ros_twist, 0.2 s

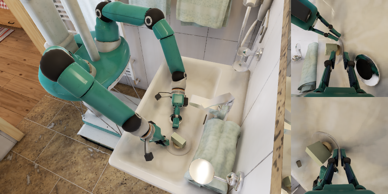R 585 -297 29, 41 22 -89, -81 -36 -46, 6. L 602 -203 37, 24 -91 -33, -19 29 -94, 22. Camera 736 -598 797, -34 51 -79, 90 41 -12

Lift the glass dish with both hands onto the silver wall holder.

right_twist: {linear: {x: 0.000, y: 0.000, z: 0.000}, angular: {x: 0.00, y: 0.00, z: 0.00}}
right_gripper: {position: 0.000}
left_twist: {linear: {x: 0.013, y: -0.041, z: -0.032}, angular: {x: 0.00, y: 0.00, z: 0.00}}
left_gripper: {position: 0.022}
